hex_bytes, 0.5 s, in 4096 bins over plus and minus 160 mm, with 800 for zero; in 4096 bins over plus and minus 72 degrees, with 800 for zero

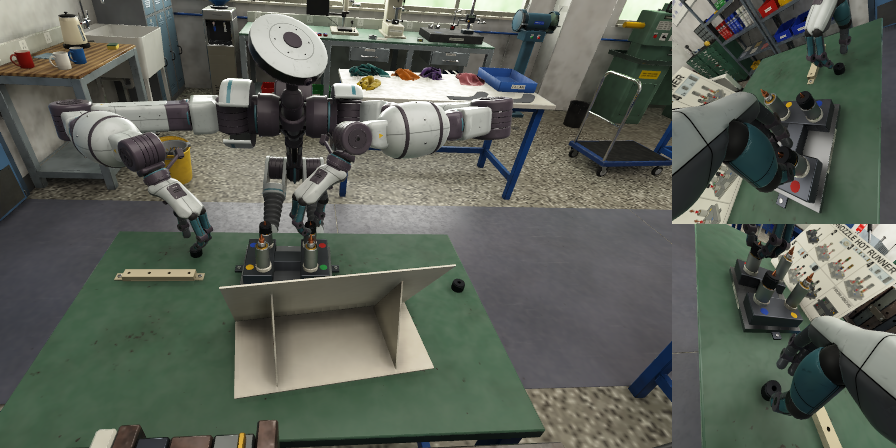R -350 652 813, 0 100 0, 81 0 -59, 39, tips 21 29 153, 34 88 155, 9 88 154. L -30 594 820, 2 100 -1, 71 -1 71, 22, tips 22 -37 152, 34 -80 154, 9 -80 154. Base. Camera 717, 4 58 81, 100 -6 0

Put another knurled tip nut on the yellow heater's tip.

800800800800800800AC38008008008008008008008008007EA8048017F980AC54F05800800800800800800800800800800800800
